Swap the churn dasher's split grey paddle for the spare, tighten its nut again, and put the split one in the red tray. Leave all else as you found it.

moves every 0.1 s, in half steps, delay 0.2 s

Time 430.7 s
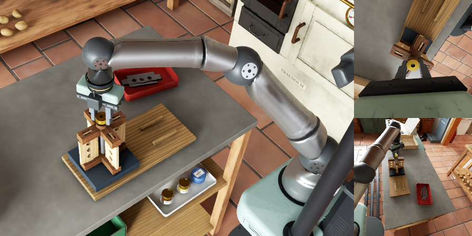C548 R472741459500600500586500449032e561697473

R500500500500606500500
R500500500500606500500
R500500500500606500500
R500500500500606500500
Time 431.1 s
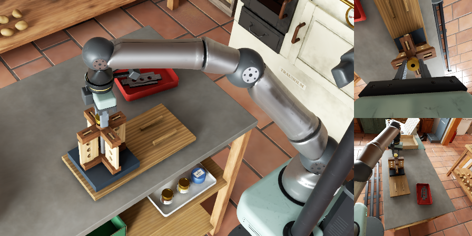C548 R472741459500600500522500402032e561696469

R500500500500608500500
R500500500500608500500
R500500500500606500500
R500500500500606500500e499500493
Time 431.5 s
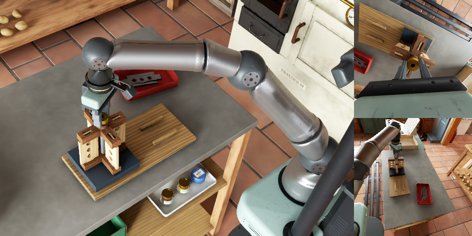C548 R472741459500600500443500418032e562695466

R500500500500606500500
R500500500500606500500
R500500500500608500500
R500500500500608500500
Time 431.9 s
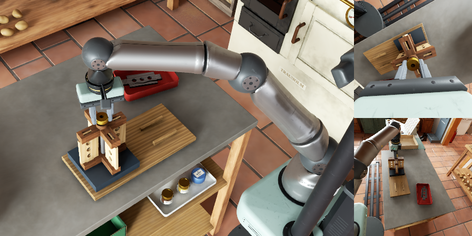C548 R472741459500600500403500475032e562695464

R500500500500606500500
R500500500500606500500
R500500500500606500500
R500500500500598500500
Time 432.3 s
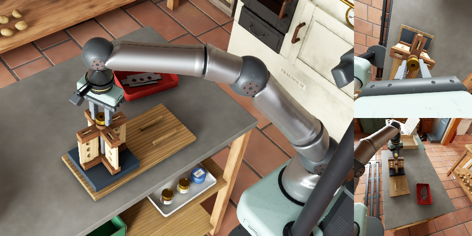C548 R472741459500600500422500563032e562694460

R500500500500562500500
hold
hold
R500500500500500500500
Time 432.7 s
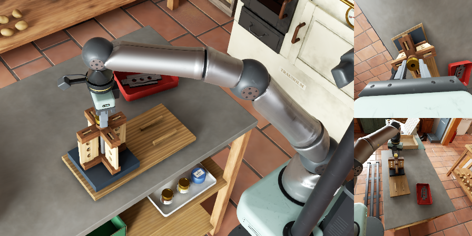C548 R472741459500600500469500595032e562694458

R500500500500500500511
hold
hold
hold
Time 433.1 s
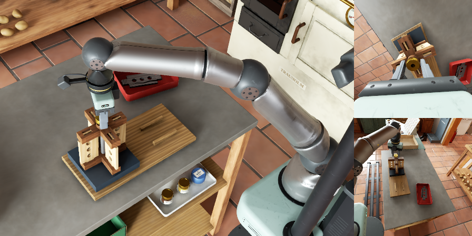C548 R472741459500600500470500595043e562694458

R500500500500492500500
R500500500500454500500
R500500500500414500500
R500500500500398500500
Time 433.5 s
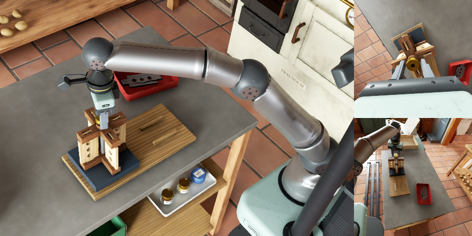C548 R472741459500600500462500593043e562694458

R500500500500394500500
R500500500500394500500
R500500500500394500500
R500500500500392500500
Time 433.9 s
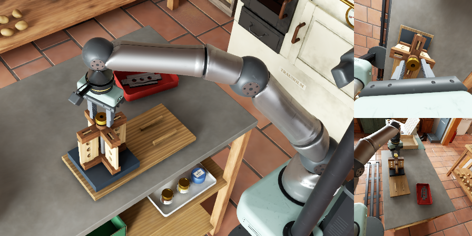C548 R472741459500600500405500530043e562694461

R500500500500392500500
R500502500500394500500
R500502500499394498500e495506522
R500500500499394498500
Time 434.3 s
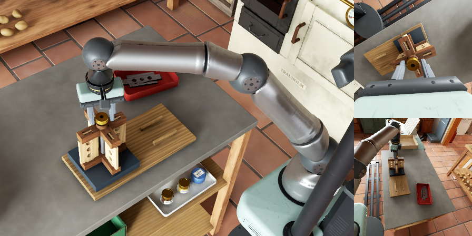C548 R472741459500600500413500450043e562694464

R500498503500394500500
R500498500501394502500
R500502500500394500500
R500502500500394500500
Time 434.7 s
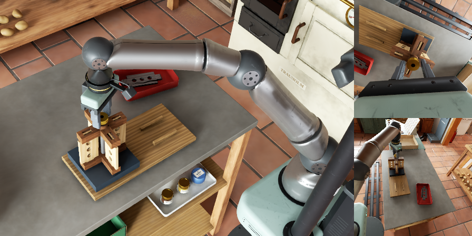C548 R472741459500600500478500403043e561695468

R500500500500394500500
R500498500500394500500
R500500500500392500500
R500500500500392500500
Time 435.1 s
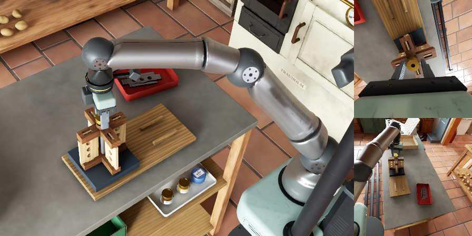C548 R472741459500600500556500417043e561696471

R500500500500394500500
R499502498500394500500
R500500500500394500500e494512518
R500500500500394500500
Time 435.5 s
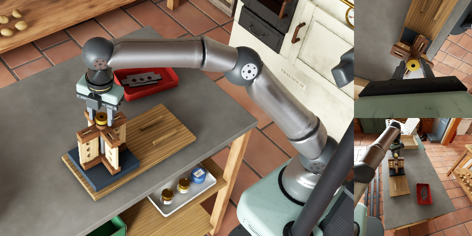C548 R472741459500600500599500485043e560698474

R500500500500394500500
R500500500500394500500
R500500500500394500500
R500500500500392500500
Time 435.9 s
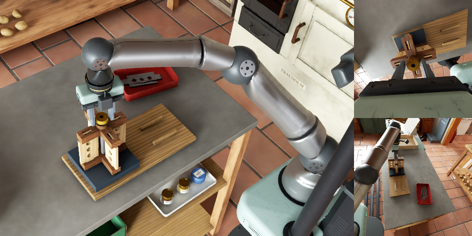C548 R472741459500600500578500562043e559700477

R500500500500400500500
R500500500500440500500
R500500500498480501500
hold
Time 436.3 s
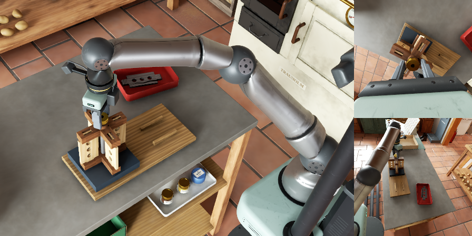C548 R472741459500600500523500597043e558702479

R500500500500500500460
R499500498500500500460
R500500500500500500469
hold
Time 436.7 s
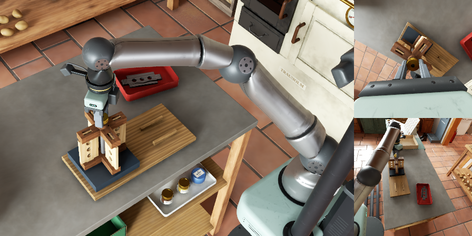C548 R472741459500600500521500598032e558702479

R500500500500508500500
R500500500500546500500
R500500500500586500500
R500500500500604500500e502494493
R500500500500606500500
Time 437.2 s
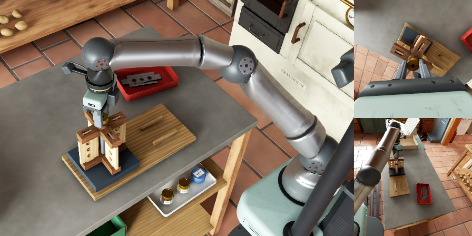C548 R472741459500600500544500590032e559700478

R500500500500606500500
R500500500500608500500
R500500500500608500500
R500500500500606500500
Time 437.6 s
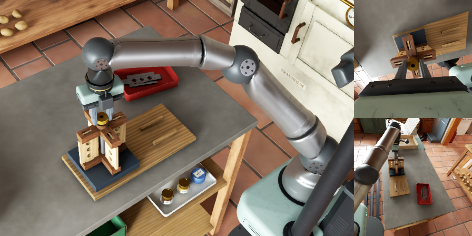C548 R472741459500600500596500529032e560699476

R500500500500606500500
R499500498500606500500
R499500498500606500500
R500500500500606500500
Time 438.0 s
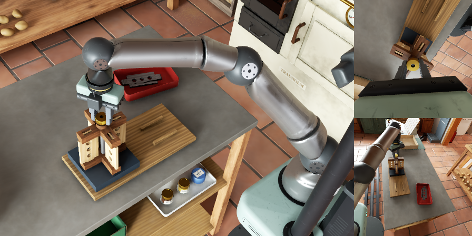C548 R472741459500600500586500449032e561697472

R500500500500608500500
R500500500500608500500e502496493
R500500500500606500500
R500500500500606500500
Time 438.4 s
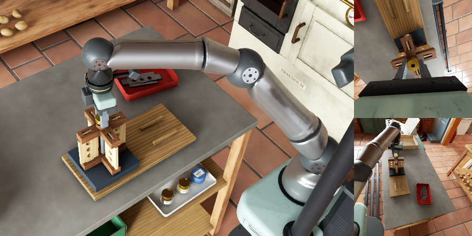C548 R472741459500600500521500402032e561696470

R500500500500606500500
R500500500500606500500
R500500500500608500500
R500500500500608500500
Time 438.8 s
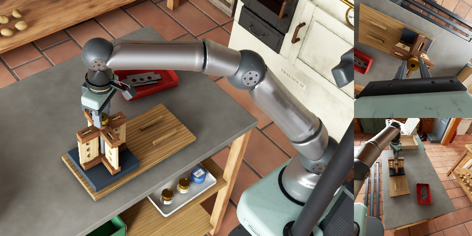C548 R472741459500600500443500418032e562695466

R500500500500606500500
R500500500500606500500
R500500500500606500500
R500500500500606500500
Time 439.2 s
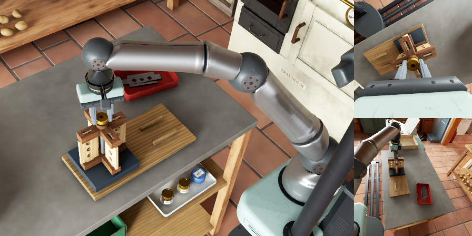C548 R472741459500600500401500486032e562694463

R500500500500606500500
R500500500500606500500
R500500500500608500500
R500500500502600499500
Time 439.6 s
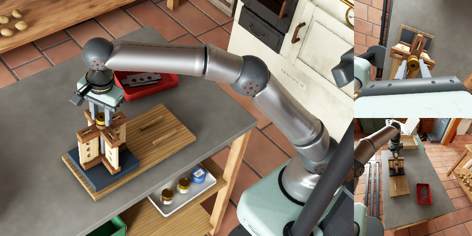C548 R472741459500600500422500563032e562693460

R500500500500560500500
R500500500500520500500
hold
hold
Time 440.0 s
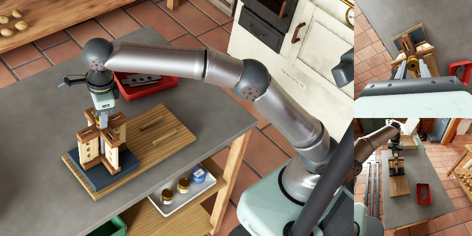C548 R472742459500600500468500595032e562693458

R500500500500500500511
hold
hold
hold
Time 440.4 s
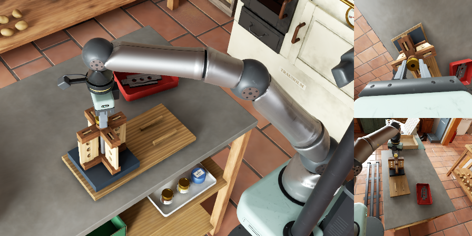C548 R472741459500600500470500595043e562694458

R500500500500492500500
R500500500500454500500
R501500502500414500500
R501500502500398500500
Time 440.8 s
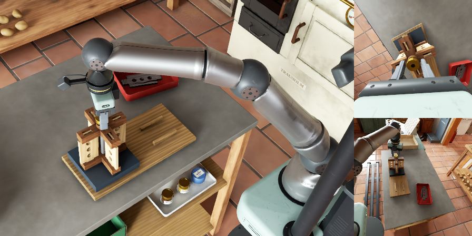C548 R472742459500600500455500589043e562694458

R500500500500394500500e498504523
R500500500500394500500
R500500500500394500500
R499500498500392500500
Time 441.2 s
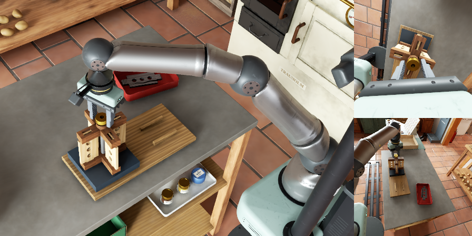C548 R472742459500600500408500539043e562694461

R498502501500394500500
R501500502500394500500
R502500499500392500500
R500500500500394500500
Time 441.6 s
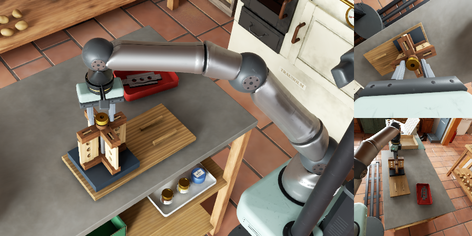C548 R472742459500600500413500450043e562694465

R500500500500394500500
R500498500500394500500
R500500500502394499500
R500500500502394499500
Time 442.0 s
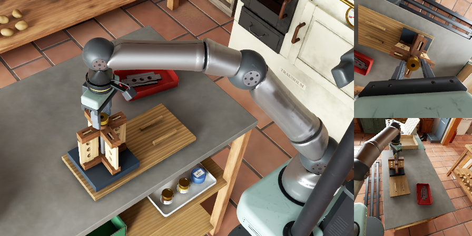C548 R472741459500600500478500403043e562695468

R500500500500392500500
R500502500500394500500
R500500500500394500500
R499500498500394500500
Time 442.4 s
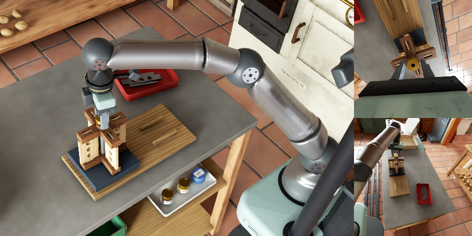C548 R472742459500600500556500417043e561696471

R500500500500394500500e494510521
R500500500500394500500
R501500502500394500500
R500500500500394500500
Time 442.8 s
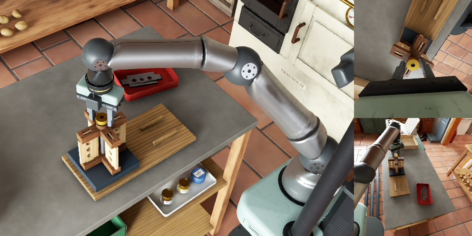C548 R472742459500600500599500485043e560698475

R500502500500394500500
R500502500500394500500
R500498500500392500500
R498500501500392500500
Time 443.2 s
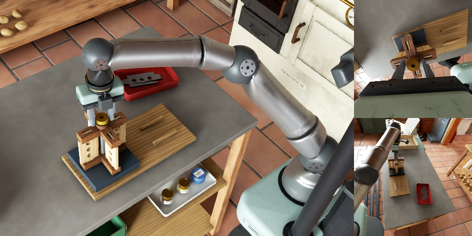C548 R472742459500600500578500562043e559700478

R500500500500402500500
R500500500500440500500
hold
R500500500500498500500
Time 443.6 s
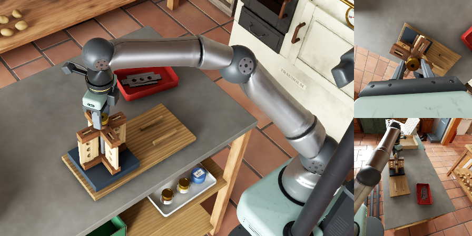C548 R472741459500600500525500597043e558701479

R500500500500500500460
R500500500500500500460
R500500500500500500466
hold
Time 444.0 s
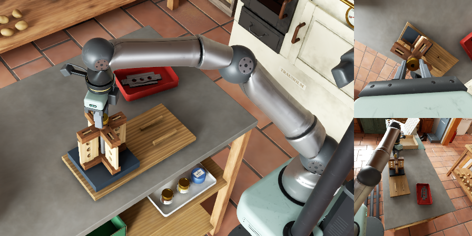C548 R472741459500600500521500598031e558702479

R500500500500508500500
R500500500500546500500
R500500500500586500500e502496496
R500500500500604500500
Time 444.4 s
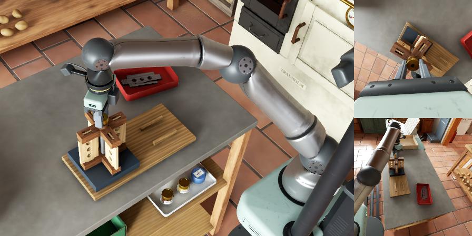C548 R472742459500600500536500593032e558701479

R500500500500606500500
R500500500500606500500
R500500500500606500500
R500500500500608500500
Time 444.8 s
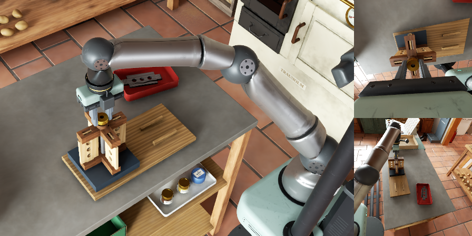C548 R472742459500600500592500539032e559699477

R499500498500608500500
R499500498500606500500
R500500500500606500500
R500500500500606500500
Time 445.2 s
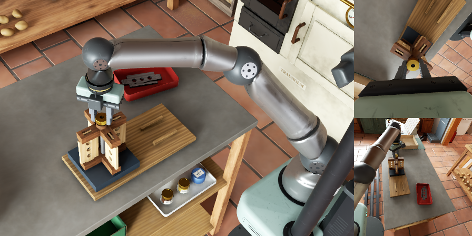C548 R472742459500600500591500458032e560697473

R500500500500606500500
R500500500502606499500
R500500500500608500500e501498492
R500500500500608500500
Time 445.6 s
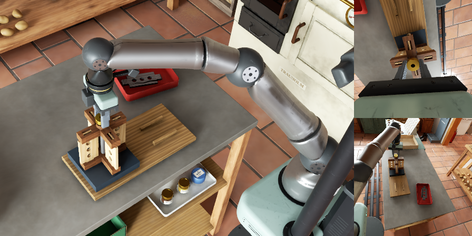C548 R472742459500600500532500405032e561696470

R500500500500606500500
R500500500502606499500
R500500500500606500500
R500500500500608500500
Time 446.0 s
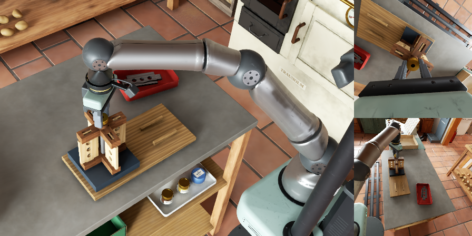C548 R472742459500600500452500412032e561695467

R500500500500606500500
R500500500500606500500
R500500500500608500500
R500500500500606500500
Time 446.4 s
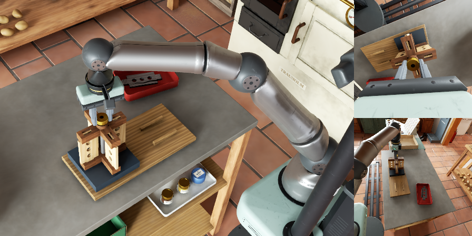C548 R472742459500600500403500476032e562694464

R500500500500606500500
R500500500500608500500
R500500500500606500500
R500500500500606500500
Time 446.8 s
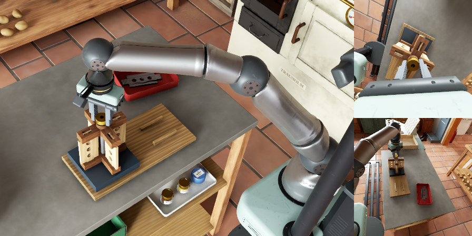C548 R472742459500600500416500555032e562694460

R500500500500600500500
R500500500500562500500
hold
R500500500500502500500
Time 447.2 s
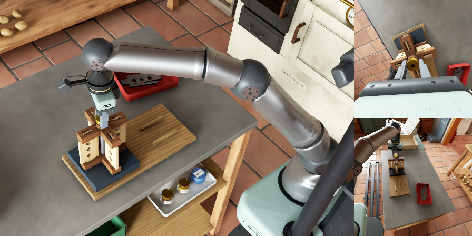C548 R472742459500600500469500595032e562694458

hold
R500500500500500500511
hold
hold
hold
